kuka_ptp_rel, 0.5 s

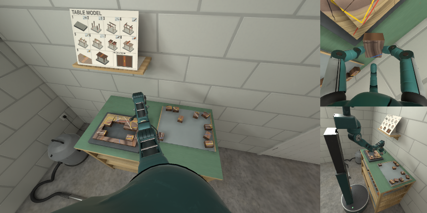R joints -28 43 60 0 -110 2, 602 268 138, 49 23 -84, 75 37 54, 52, tips 0 -32 152, 28 16 153, -33 19 152. Torso joints 789. Base. Camera 107 16 831, 64 13 -76, 20 -98 0

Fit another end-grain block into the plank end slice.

PTP_REL {A1 -9.62, A2 1.30, A3 -2.15, A4 -15.38, A5 7.76, A6 -43.13}
GRIP(37.3)
